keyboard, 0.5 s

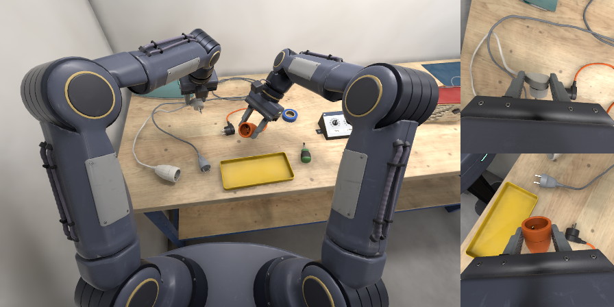R 60 512 458, -46 83 -31, -65 -8 75, 49. L -119 472 559, -23 93 29, 93 12 36, 46. Camera 629, 0 82 58, 100 0 0

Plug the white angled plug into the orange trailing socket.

R> a17 r22 s3 k17 e9 j4 x10 L> d23 r37 s36 i18 q3 l2 x10
